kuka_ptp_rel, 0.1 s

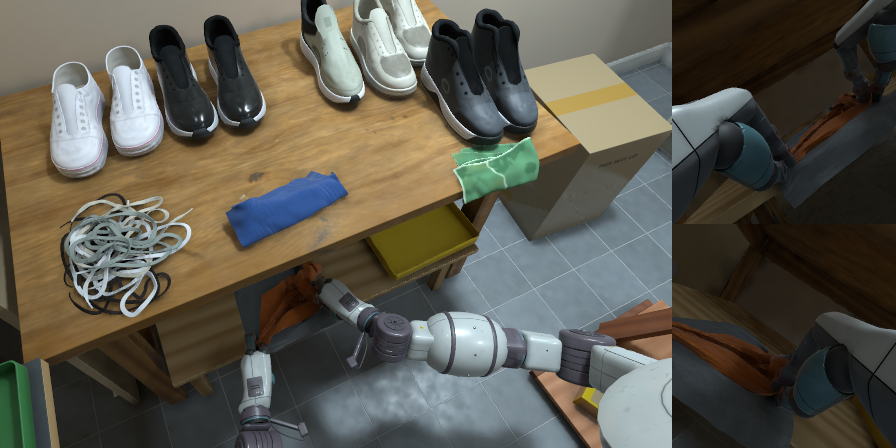R joints 74 17 -62 99 -27 -53 64, 812 145 386, 54 16 -83, 80 23 56, 0, tips 18 47 153, 31 60 154, 5 63 154. L joints 33 40 -7 106 7 -2 29, 755 337 374, 70 -18 -70, -67 17 -72, 0, tips 14 -52 152, 29 -62 154, 6 -74 153. Torso joints 90. Base. Camera 343 344 1495, 50 -25 -83, -43 -90 1

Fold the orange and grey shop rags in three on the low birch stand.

R: GRIP(0.4)
L: PTP_REL {A1 0.12, A2 -0.08, A3 -0.10, A4 -0.17, A5 -0.03, A6 0.06, A7 -0.04}
L: SET_thumb({thumb_x -0.1, thumb_y 3.2, thumb_z 1.3})
L: SET_index({index_x 1.1, index_y -3.1, index_z 2.3})
L: SET_middle({middle_x 0.0, middle_y -0.9, middle_z 0.1})
